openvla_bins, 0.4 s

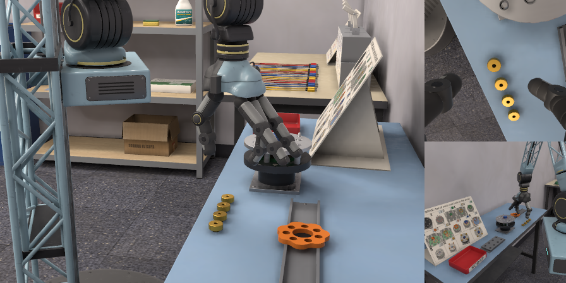R 38 15 1067, 0 96 28, 83 16 -53, 78, tips 0 -51 176, 30 121 160, 0 50 178, -30 125 157. Camera 426, 0 -96 -28

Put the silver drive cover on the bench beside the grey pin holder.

144 102 137 128 95 118 189 128 117 128 128 129 127 128 139 128 128 128 128
